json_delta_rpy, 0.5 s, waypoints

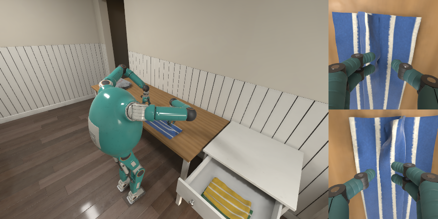R 414 -178 869, 0 -1 -100, -100 -1 0, 26, tips 0 -22 146, 12 21 147, -12 21 147. L 409 207 870, 0 0 -100, 100 2 0, 26, tips 0 22 145, 12 -21 146, -12 -21 147. Base. Camera -398 -843 1666, 62 59 -52, 71 -70 5

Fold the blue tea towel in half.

{"right": {"position": {"x": 9.9, "y": 3.7, "z": -9.7}, "rotation": {"roll": 0.5, "pitch": 0.4, "yaw": 0.0}, "grip": 0.16, "thumb": {"thumb_x": 0.0, "thumb_y": 1.5, "thumb_z": -0.2}, "index": {"index_x": 0.0, "index_y": -1.3, "index_z": -0.1}, "middle": {"middle_x": 0.0, "middle_y": -1.3, "middle_z": -0.2}}, "left": {"position": {"x": 1.1, "y": 1.1, "z": -9.5}, "rotation": {"roll": -0.6, "pitch": 0.4, "yaw": -0.5}, "thumb": {"thumb_x": 0.0, "thumb_y": 0.2, "thumb_z": 0.0}, "index": {"index_x": 0.0, "index_y": -0.3, "index_z": 0.0}, "middle": {"middle_x": 0.0, "middle_y": 1.0, "middle_z": 0.0}}, "base": {"forward": 0.1, "left": 0.0, "turn_left": 0.0}}
